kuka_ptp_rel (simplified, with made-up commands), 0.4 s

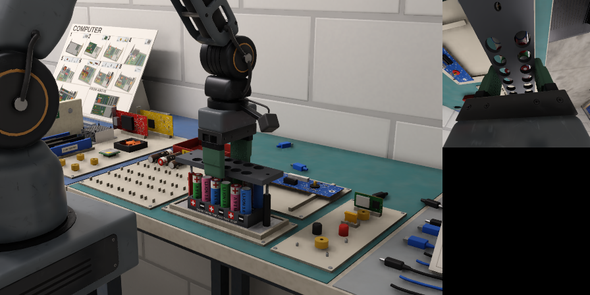R joints 11 25 120 0 35 84, 438 -71 902, -1 0 -100, -100 8 1, 59. Torso joints 515. Base. Camera -319 -603 1213, 78 56 -29, 58 -81 -1

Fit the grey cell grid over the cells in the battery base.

PTP_REL {A1 0.03, A2 1.34, A3 -0.12, A4 -0.01, A5 -1.20, A6 -0.02}
GRIP(53.7)
